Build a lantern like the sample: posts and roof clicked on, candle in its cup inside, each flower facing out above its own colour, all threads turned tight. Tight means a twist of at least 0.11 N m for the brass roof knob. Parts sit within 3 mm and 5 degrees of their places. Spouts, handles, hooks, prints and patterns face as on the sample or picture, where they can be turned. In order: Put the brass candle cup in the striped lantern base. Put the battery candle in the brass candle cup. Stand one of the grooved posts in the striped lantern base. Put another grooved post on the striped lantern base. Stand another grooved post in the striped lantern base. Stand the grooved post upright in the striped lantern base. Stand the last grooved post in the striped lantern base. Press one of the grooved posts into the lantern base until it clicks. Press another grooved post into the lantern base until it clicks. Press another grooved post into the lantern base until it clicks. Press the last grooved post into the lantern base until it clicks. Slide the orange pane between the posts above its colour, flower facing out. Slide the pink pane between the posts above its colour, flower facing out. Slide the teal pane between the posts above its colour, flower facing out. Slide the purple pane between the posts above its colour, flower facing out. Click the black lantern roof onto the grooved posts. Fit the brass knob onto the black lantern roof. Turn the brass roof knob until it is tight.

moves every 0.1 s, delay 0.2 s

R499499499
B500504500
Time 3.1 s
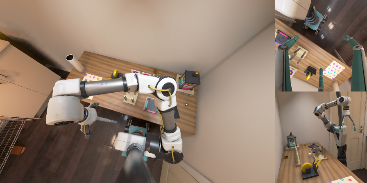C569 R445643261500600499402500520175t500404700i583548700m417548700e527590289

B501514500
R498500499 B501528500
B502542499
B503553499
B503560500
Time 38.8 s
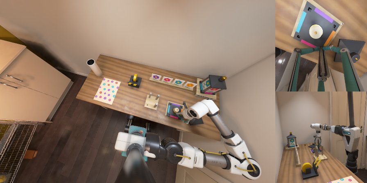C569 R596711269508600497595491470012t500490699i511507699m488508699e641651200

R499505500
R499505499
R499504499
hold
Rt500505498i485496494
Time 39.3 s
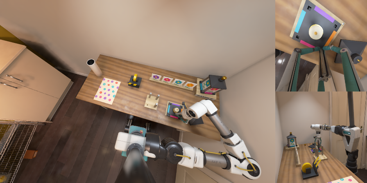C568 R596714269508600497595491471012t500490699i511507699m488508699e640652200

hold
hold
Rt500502500i493497498m507498498
R499500500t500500501i500499500m501500500
Rt500499500i501500500m499500500
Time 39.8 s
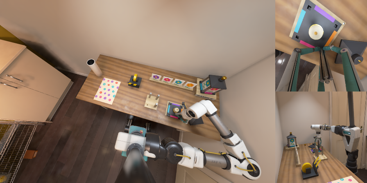C568 R596714269508600497595491471012t500491698i511508699m487508699e641652200

Rt500498500i501500500m499501500
Rt500497500i502501500m499501500
Rt500497500i502502500m498502500
Rt500490500i507504500m493504500
Ri505503500
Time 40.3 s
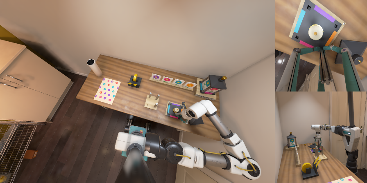C568 R596715269508600497595491470018t500488699i514508699m485509699e641652200

Rt500493500i504502500m496502500
Rm500499500
Rm502499500
Re500506498
hold
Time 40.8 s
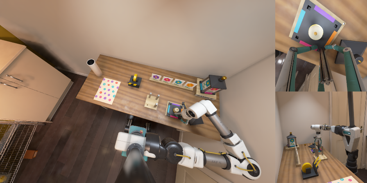C568 R596715269508600497595491470032t500478699i519512699m480512699e641652200

hold
hold
hold
hold
Re500507498
hold
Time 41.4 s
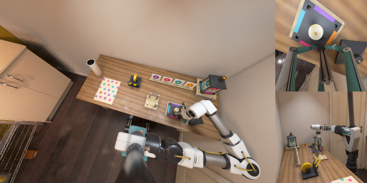C568 R596715269508600497595491470032t500478699i519512699m481512699e641652200

hold
hold
hold
R498491499
R499477499
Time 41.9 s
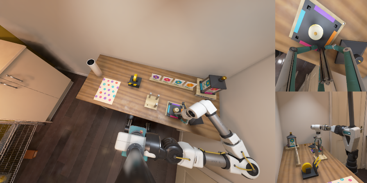C568 R596715269508600497595491470032t500478699i519512699m481512699e641653200

R499458499
R499442499e502494512
R498440499e502492515
R498451499
R498464499
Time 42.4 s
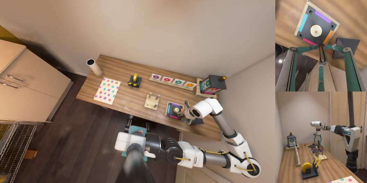C568 R596698269508600497595492471032t500478699i519512699m481512699e641650203

R498472499
R498475500e500491505
R498476501e501491506
R495476502
R484475509500501500500
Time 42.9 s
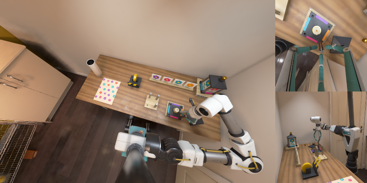C569 R596686270508600497595492471032t500478699i519512699m481512699e642647208

R471474520e498469533
R456479530500500501500e490436532
R446485537e486431539
R439491541501500502500e481432543
R435493544501501502500
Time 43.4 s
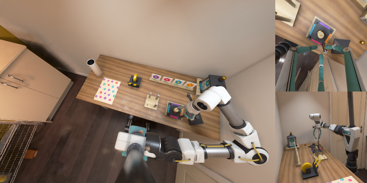C568 R585678278507600497595492471032t500478699i519512699m481512699e640632222

R437496543501501503500
R439496542502500503500e471463554
R439497542502500504500e468468553
R439497541e465471552
R438497542502500503500e462476552
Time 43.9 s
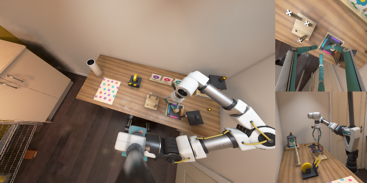C569 R560675296505600498595495470032t500478699i519511699m481512699e628608245

R438497542502499503500e459480551
R438499542502499503500e457484549
R443505538e460490545
R459525527501500502500e473502536
R477547515e489515527
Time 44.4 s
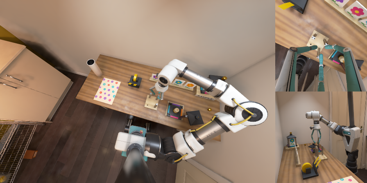C569 R536675314501600499596498471032t500478699i519511699m481512699e610598267

R492564505e501524521
R498570500e504527519
R499567498e503527518
R499560498e502526517
R499549498e501521514
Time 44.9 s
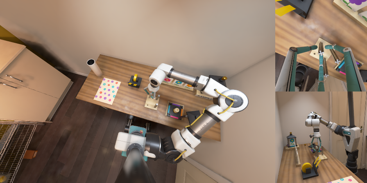C569 R531699318500600499595500470032t500478699i519511699m481512699e607606278

R499536499
R499521499
R498510499
hold
hold
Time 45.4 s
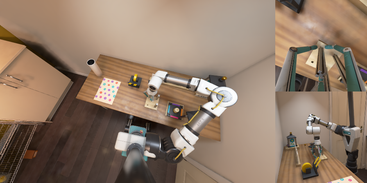C569 R531714318500600500596500470032t500478699i519511699m481512699e606612282

R499499499
hold
Rt500504500i496497500m504498500
hold
Rt500504500m504498500
Rt500504500i496498500m503498500
Rt500504500i496498500m503498500
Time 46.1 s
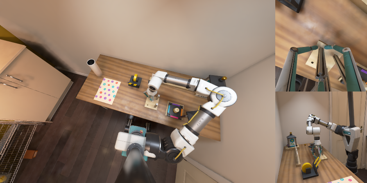C569 R531714318500600500596500470024t500481699i516509699m484510699e606612283

Rt500504500i496498500m503498500
Rt500504500i496498500m504498500
Rt500504500i500501500m499500500
Rt500501500i497499499m502499499
Rt500504498i492495497m508496497
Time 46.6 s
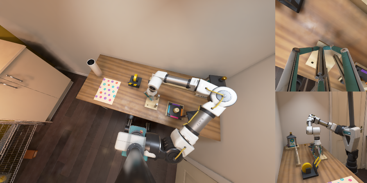C569 R531714318500600500596500470016t500487699i513507700m486508700e606612283

Rt500507497i486491495m514492495
Rt500508497i487492495m513493495
R498497499i487494495
R497493500m512495496
R497484500m512496496
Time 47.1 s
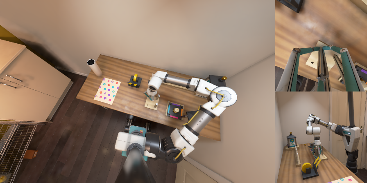C569 R531714318500600500596500470013t500488698i512506699m487506699e606612283

R498472500
R500457499
R503444498e506481480
R507435496500500499500e508476474
R512432494
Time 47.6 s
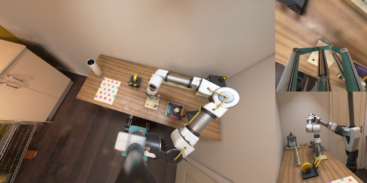C569 R530705318500600500596500470013t500489698i512506699m488507699e607607279

R521435491
R532442488499500499500t500506498i486495495
R545455484e529499459
R555470481499500498500
R560488479
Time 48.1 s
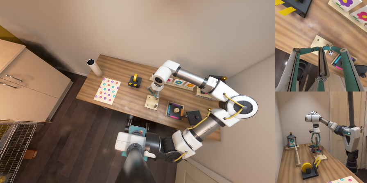C569 R539679315501600500596499470013t500489698i512506699m488507699e614601265

R562504478
R562516478499500498500e540534455
R561523479e537537454
R559527479e533538453
R558529479500500498500i486495495m513496496
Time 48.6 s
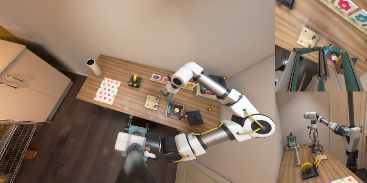C569 R564677306502600499595498470013t500489698i512506699m488507699e629611246

R558530479
R558530479500500498500
R558531479
R558531480499500498500
R547535483
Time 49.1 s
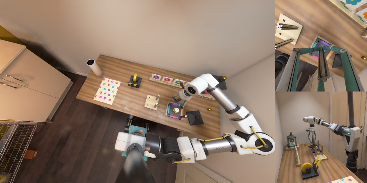C569 R588690298503600499595497470013t500489698i511506699m487507699e640630226

R531540488
R515540494
R505534498
R500523499
Rt500505498m514496495
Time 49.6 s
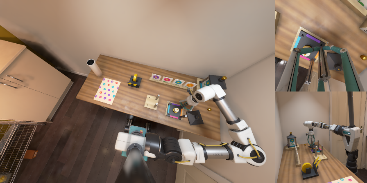C569 R604705293504600498595495470013t500489698i511506699m487507699e642642216

hold
hold
R499499499
hold
hold
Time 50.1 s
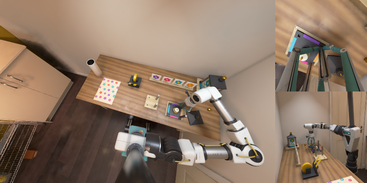C569 R604710293505600498595495470013t500489698i511506699m488507699e642643216

R499499500
R499500500500501500500t500504499i486496494m514496495
R499502500
R499504499
R499504499
R499504499
R499504499
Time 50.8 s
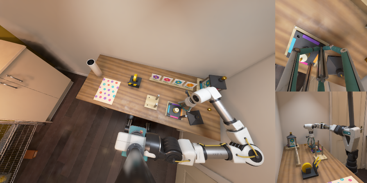C569 R604712293505600498595495470013t500489698i512506699m488507699e642644216

R499505499
R499506499
R499498499
hold
hold
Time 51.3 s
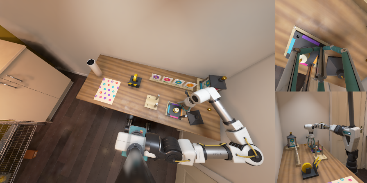C568 R604713293505600498595495470013t500489698i512506698m488507698e642644216

hold
hold
hold
R499499499
R499501499
